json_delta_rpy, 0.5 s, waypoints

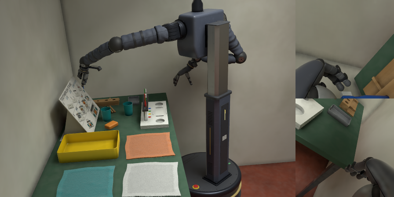R 249 -60 79, 0 0 -100, 71 70 0, 96, tips 15 -12 123, 21 106 124, 4 106 125, -13 107 122, -28 104 102. L 636 552 174, 23 28 -93, -78 63 0, 34, tips 15 -22 125, 24 -71 126, 6 -71 125, -10 -40 66, -21 -39 59. Base. Camera -1300 1572 906, 71 -59 -38, -66 -75 -7

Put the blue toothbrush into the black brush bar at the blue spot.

{"right": {"position": {"x": 0.1, "y": 0.1, "z": 0.0}}, "left": {"position": {"x": 0.1, "y": 0.0, "z": 0.0}, "grip": 0.14, "thumb": {"thumb_x": 0.1, "thumb_y": -9.2, "thumb_z": 0.0}, "index": {"index_x": 0.1, "index_y": 12.1, "index_z": 0.1}, "middle": {"middle_x": 0.0, "middle_y": 10.0, "middle_z": 0.8}, "ring": {"ring_x": -0.1, "ring_y": 0.1, "ring_z": 0.0}, "little": {"little_x": 0.3, "little_y": 0.0, "little_z": -0.1}}}
